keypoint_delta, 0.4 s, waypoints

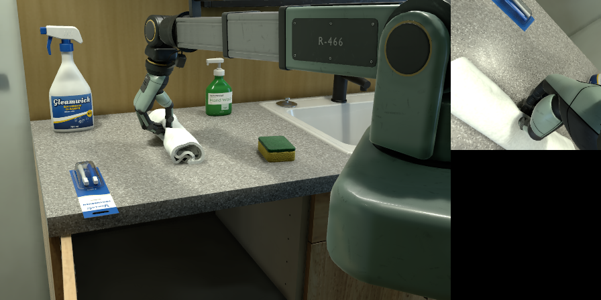R -137 373 1206, 41 86 31, -83 49 -25, 3, tips 16 42 121, 21 60 124, 4 60 124, -12 60 122. Camera 419, 1 34 94, 100 -2 0

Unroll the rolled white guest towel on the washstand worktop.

R509478503495502499503498501t503525488i499482493m501491498r500495500
